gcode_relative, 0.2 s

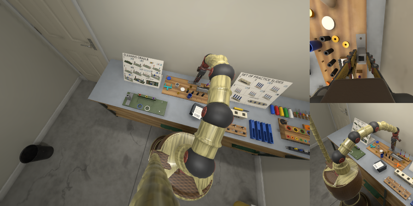R 812 -13 88, 0 0 -100, 100 4 0, 30. Base. Camera 38 210 1015, 37 12 -92, 31 -95 0

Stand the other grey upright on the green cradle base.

G91 G1 X-7.9 Y6.6 Z31.4 A0.0 B0.1 C-2.0 S20.5
